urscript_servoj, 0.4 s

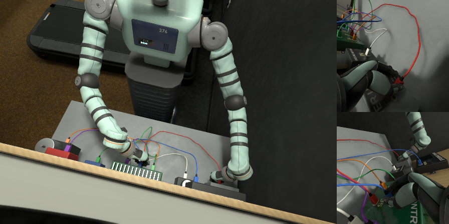R joints 56 12 -44 65 81 -69 -32, 532 60 162, 31 1 -95, 0 100 1, 10, tips 14 27 104, 20 50 105, 6 50 105. L joints 33 41 -9 60 82 -92 -73, 527 443 92, 30 44 -85, -7 90 43, 10, tips 17 -27 104, 26 -48 105, 9 -50 105. Torso joints 405. Base. Camera 625 134 960, -42 -1 -91, -21 97 9
servoj([0.9796, 0.2124, -0.7748, 1.1402, 1.4181, -1.2034, -0.5645]) # right
rq_move(223) # right
set_thumb([0.014, 0.027, 0.104]) # right
set_index([0.020, 0.050, 0.105]) # right
set_middle([0.006, 0.050, 0.105]) # right
servoj([0.5781, 0.7110, -0.1598, 1.0407, 1.4236, -1.6005, -1.2782]) # left
rq_move(224) # left
set_thumb([0.017, -0.027, 0.104]) # left
set_index([0.026, -0.048, 0.105]) # left
set_middle([0.009, -0.050, 0.105]) # left
set_torso([0.405])
set_base([0.000, 0.000, 0.0000])

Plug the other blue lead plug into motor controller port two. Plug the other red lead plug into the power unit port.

servoj([1.0131, 0.1856, -0.7551, 1.0240, 1.4545, -1.1924, -0.6528]) # right
rq_move(255) # right
set_thumb([0.016, 0.058, 0.089]) # right
set_index([0.017, 0.035, 0.099]) # right
set_middle([0.004, 0.034, 0.096]) # right
servoj([0.6099, 0.6979, -0.1637, 0.9809, 1.4106, -1.5777, -1.3142]) # left
rq_move(255) # left
set_thumb([0.017, -0.058, 0.089]) # left
set_index([0.017, -0.032, 0.098]) # left
set_middle([0.004, -0.034, 0.097]) # left
set_base([0.000, 0.000, 0.0005])
